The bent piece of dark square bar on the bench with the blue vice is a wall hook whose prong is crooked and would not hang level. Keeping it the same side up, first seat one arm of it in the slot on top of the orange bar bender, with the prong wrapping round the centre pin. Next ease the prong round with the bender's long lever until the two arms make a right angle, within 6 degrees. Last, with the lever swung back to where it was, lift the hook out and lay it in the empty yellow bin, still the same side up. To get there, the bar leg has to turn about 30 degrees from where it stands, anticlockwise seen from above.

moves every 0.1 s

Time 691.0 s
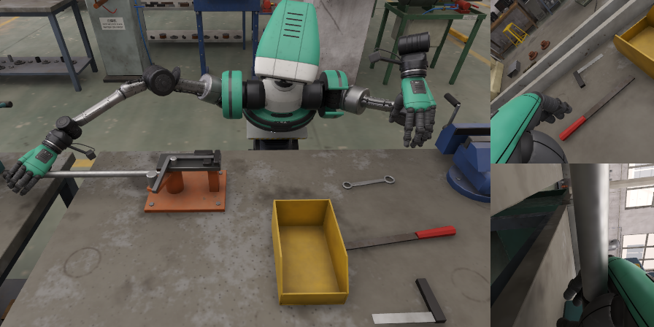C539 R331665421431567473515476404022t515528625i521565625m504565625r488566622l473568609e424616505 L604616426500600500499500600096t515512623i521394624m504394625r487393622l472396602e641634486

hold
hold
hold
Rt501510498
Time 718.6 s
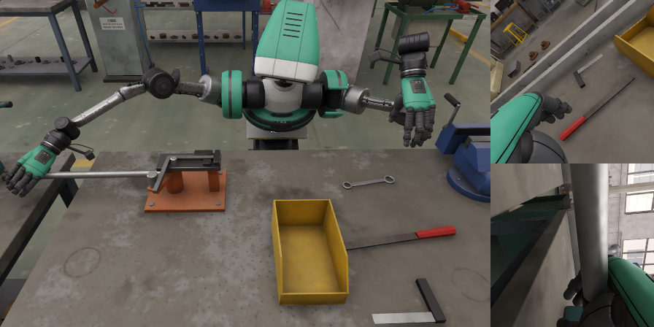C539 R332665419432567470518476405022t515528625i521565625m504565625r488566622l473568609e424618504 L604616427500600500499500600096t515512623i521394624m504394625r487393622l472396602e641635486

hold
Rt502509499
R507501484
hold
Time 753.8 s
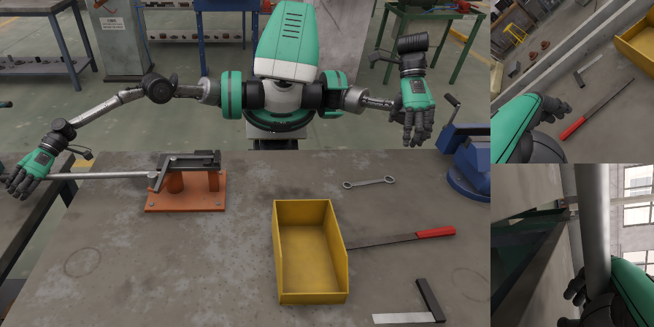C539 R333666417436567462527474407021t514529625i521565625m504565625r488565622l473568609e422622503 L604616426500600500499500600096t515512623i521394624m504394625r487393622l472396602e642634486

Rt503510498
hold
hold
hold
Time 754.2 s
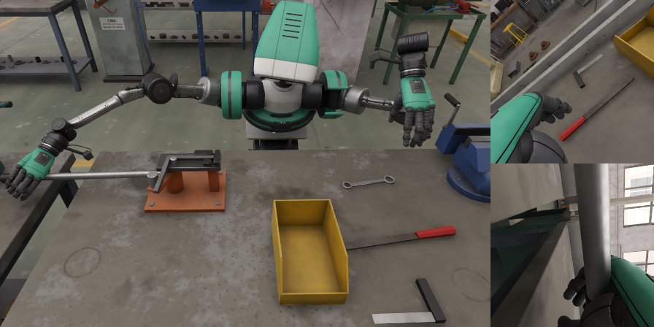C539 R333666417436567462527474407020t514530624i521565625m504565625r488565622l473568609e422622503 L604616426500600500499500600096t515512623i521394624m504394625r487393622l472396602e642634486

hold
hold
Rt503508499
Rt503507499
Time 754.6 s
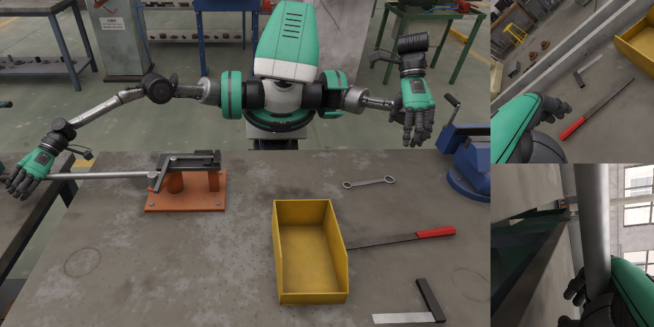C539 R333666416436567463527474407019t515530624i521565625m504565625r488565622l473568609e422622503 L604616426500600500499500600096t515512623i521394624m504394625r487393622l472396602e642634486

hold
Rt503507500
R509500482
hold
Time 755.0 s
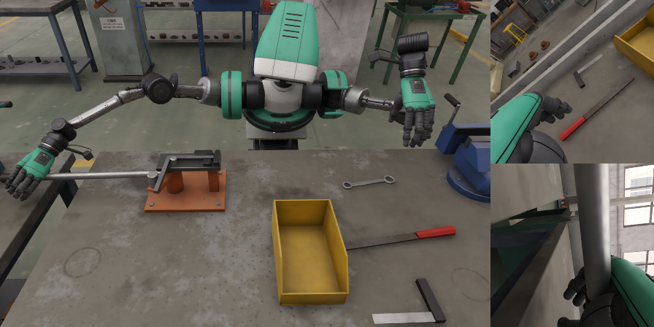C539 R333666416436567463527474407022t514528625i521565625m504565625r488565622l473568609e422623503 L604616426500600500499500600096t515512623i521394624m504394625r487393622l472396602e642634486

hold
hold
hold
hold
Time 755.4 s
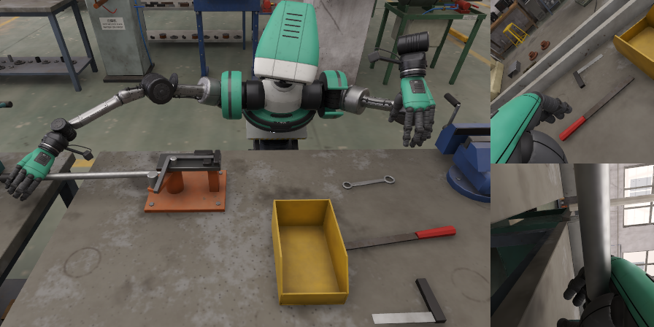C539 R333666416436567462527474407023t514527625i521565625m504565625r488565622l473568609e422623503 L604616427500600500499500600096t515512623i521394624m504394625r487393622l472396602e642634486

Rt503511498
hold
hold
hold
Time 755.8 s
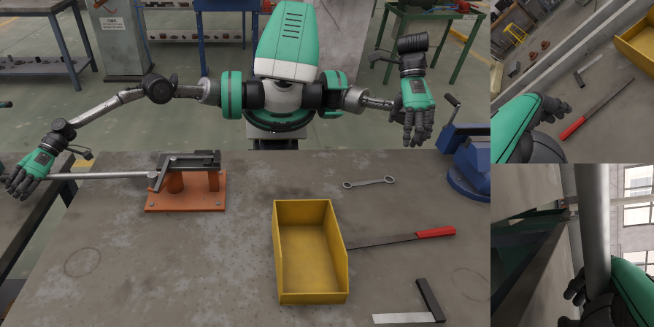C539 R333666416436567462527474407020t515530624i521565625m504565625r488565622l473568609e422623503 L604616426500600500499500600096t515512623i521394624m504394625r487393622l472396602e642634486

hold
hold
hold
hold
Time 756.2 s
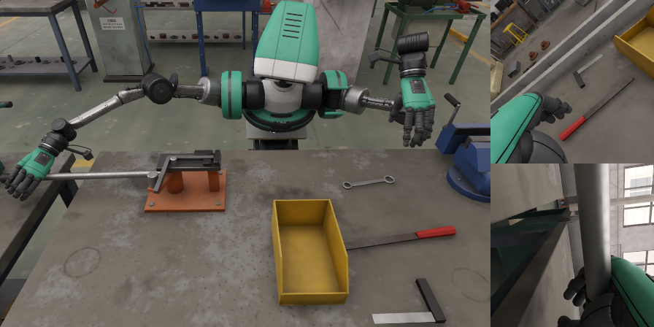C539 R333666416436567462527474407020t515530624i521565625m504565625r488565622l473568609e422623503 L604616426500600500499500600096t515512623i521394624m504394625r487393622l472396602e642634486

Rt503508500
hold
Rt503508499
Rt503509499
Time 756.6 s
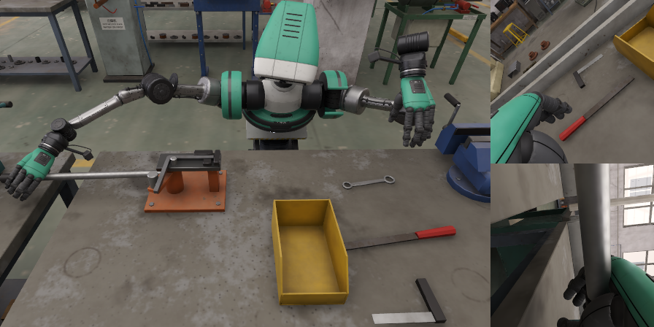C539 R333666416436567462527474407022t514528625i521565625m504565625r488565622l473568609e422623503 L604616426500600500499500600096t515512623i521394624m504394625r487393622l472396602e642634486

hold
hold
hold
hold
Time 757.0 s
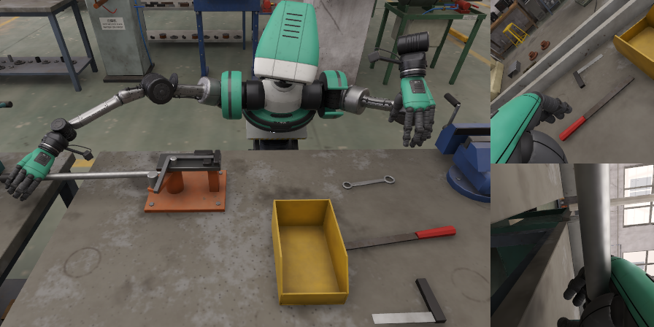C539 R333666416436567462527474407021t514528625i521565625m504565625r488565622l473568609e422623503 L604616426500600500499500600096t515512623i521394624m504394625r487393622l472396602e642634486

hold
hold
hold
hold
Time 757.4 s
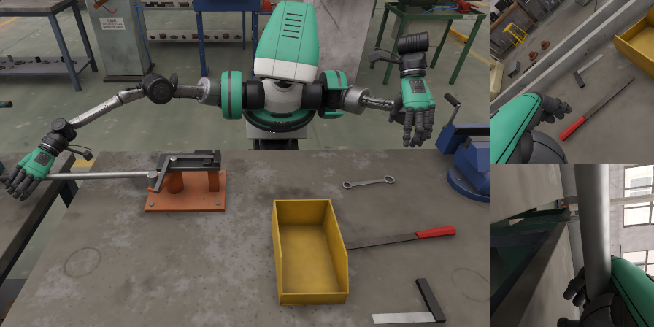C539 R333666416436567462527474407022t514528625i521565625m504565625r488565622l473568609e422623503 L604616426500600500499500600096t515512623i521394624m504394625r487393622l472396602e642634486

Rt503510499
hold
hold
hold
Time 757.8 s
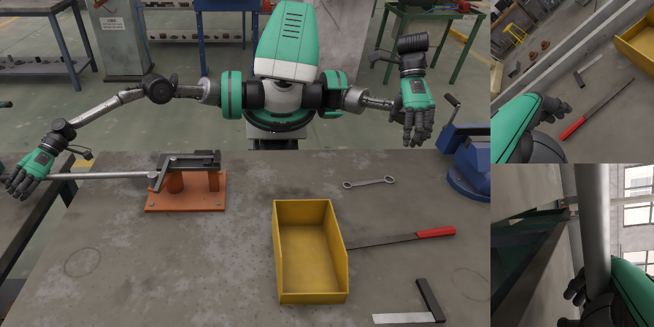C539 R333666416436567463527474407022t514528625i521565625m504565625r488565622l473568609e422623503 L604616426500600500499500600096t515512623i521394624m504394625r487393622l472396602e642634486

Rt503510498
hold
hold
hold
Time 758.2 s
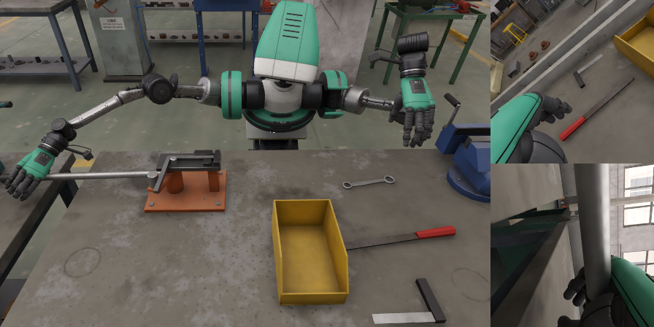C539 R333666416436567463527474407020t515530624i521565625m504565625r488565622l473568609e422623503 L604616426500600500499500600096t515512623i521394624m504394625r487393622l472396602e642634486

hold
Rt503507499
hold
R509500482t503507500
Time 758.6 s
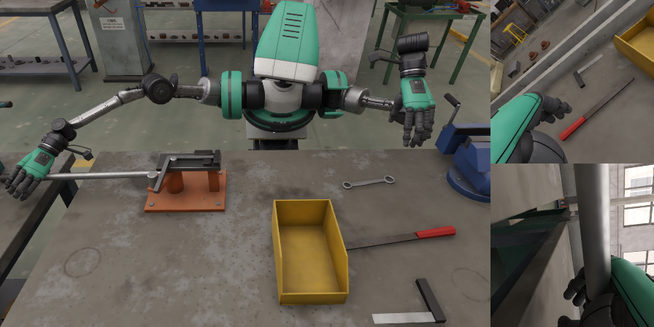C539 R333666416436567463527474407020t515530624i521565625m504565625r488565622l473568609e422623503 L604616426500600500499500600096t515512623i521394624m504394625r487393622l472396602e642634486

hold
Rt502507500
R508500483
R508500483504506502500
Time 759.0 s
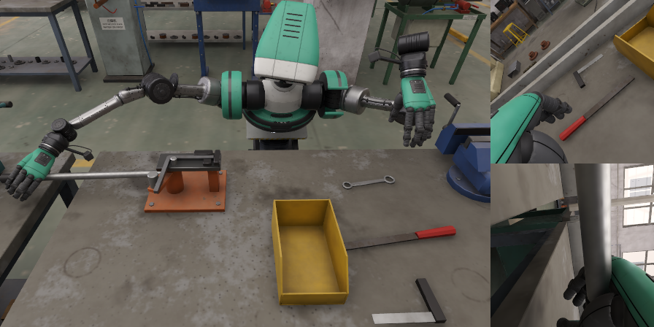C539 R333666416436567462527474407022t515527625i521565625m504565625r488565622l473568609e422622503 L604616427500600500499500600096t515512623i521394624m504394625r487393622l472396602e642634486

Rt503510499
hold
R508500483
Rt502510498
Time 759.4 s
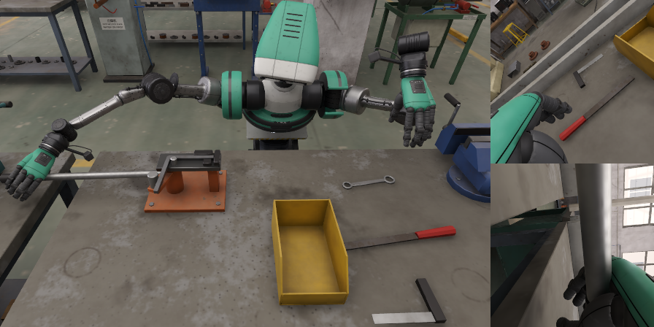C539 R333666416435566462527474407022t515528625i521565625m504565625r488565622l473568609e422622503 L604616427500600500499500600096t515512623i521394624m504394625r487393622l472396602e642634486

hold
hold
hold
hold
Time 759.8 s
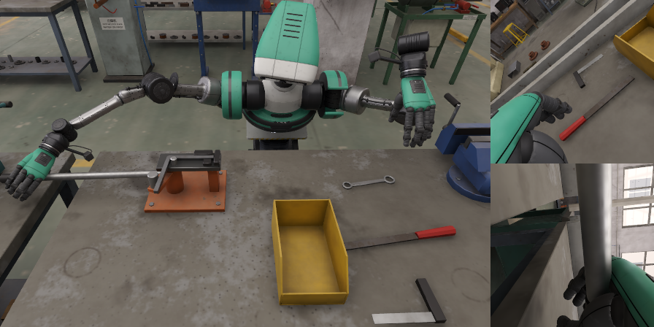C539 R333666416435566462527474407020t516530624i521565625m504565625r488565622l473568609e422622503 L604616427500600500499500600096t515512623i521394624m504394625r487393622l472396602e642634486

hold
Rt501508499
hold
Rt501507500
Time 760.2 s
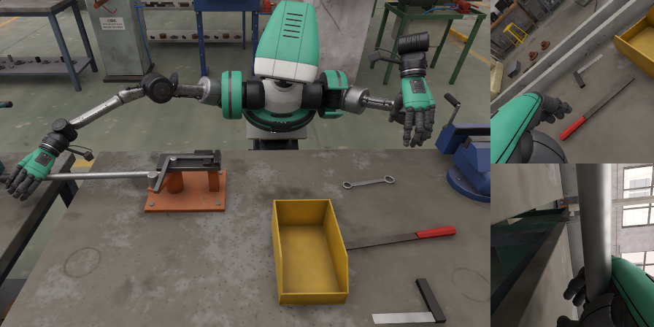C539 R333666416435566462527474407020t515530624i521565625m504565625r488565622l473568609e422622503 L604616427500600500499500600096t515512623i521394624m504394625r487393622l472396602e642634486

hold
hold
hold
hold
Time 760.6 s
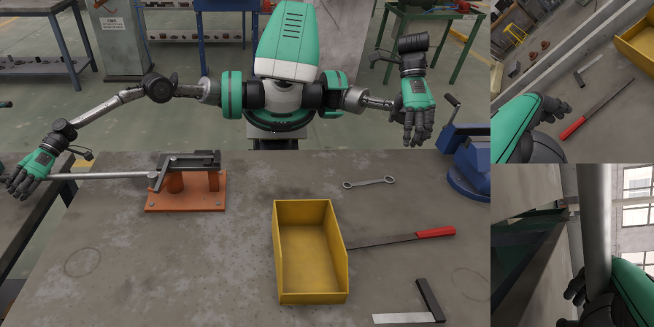C539 R333666416435566462527474408023t515527625i521565625m504565625r488565622l473568609e422622503 L604616427500600500499500600096t515512623i521394624m504394625r487393622l472396602e642634486

Rt502511498
hold
Rt502511498
hold
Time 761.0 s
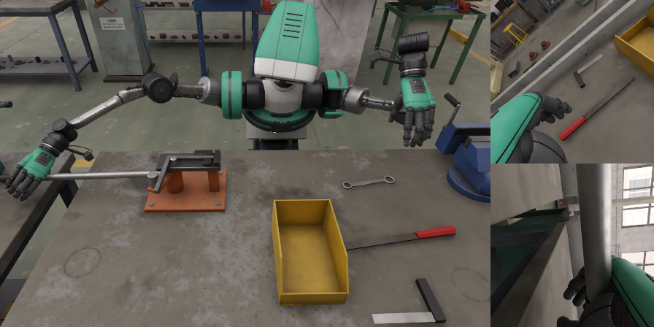C539 R333666416435566462527474408021t515529624i521565625m504565625r488565622l473568609e422622503 L604616427500600500499500600096t515512623i521394624m504394625r487393622l472396602e642634486

hold
Rt501509499
hold
hold
